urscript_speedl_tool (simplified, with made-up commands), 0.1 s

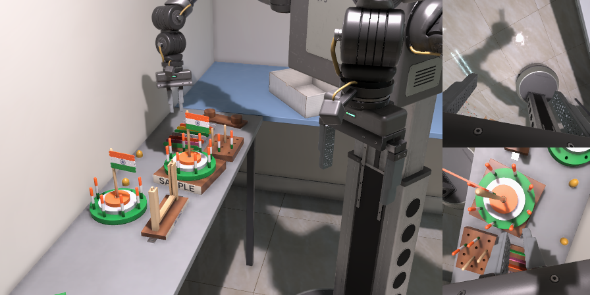R -159 689 1556, 4 98 -21, -98 0 -20, 20. L 189 403 653, 0 100 0, -56 0 83, 110. Base. Camera 908, -1 47 88, 100 2 0

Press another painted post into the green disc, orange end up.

right: speedl(in_tool([-0.093, -0.212, -0.007, -0.21, 0.22, 0.97]), a=5)
right: rq_move(209)
left: speedl(in_tool([0.000, 0.000, 0.000, 0.00, 0.00, 0.00]), a=5)
left: rq_move(0)
set_base([0.000, 0.000, 0.00])
